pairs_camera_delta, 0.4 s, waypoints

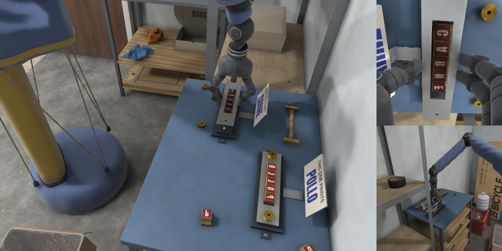R 147 -92 1080, -2 71 70, -97 -18 15, 51, tips 0 -37 176, 15 37 178, -15 37 178. Base. Camera 761, -1 -71 -70

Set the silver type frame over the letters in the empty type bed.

position x=-2 y=+4 z=+4 rotation rx=+0.2 ry=+0.2 rz=-0.2 grip=-15 thumb thumb_x=+0 thumb_y=+10 thumb_z=-2 index index_x=+0 index_y=-8 index_z=-1 middle middle_x=+0 middle_y=-8 middle_z=-1 | base forward=+0 left=+0 turn_left=+0.0
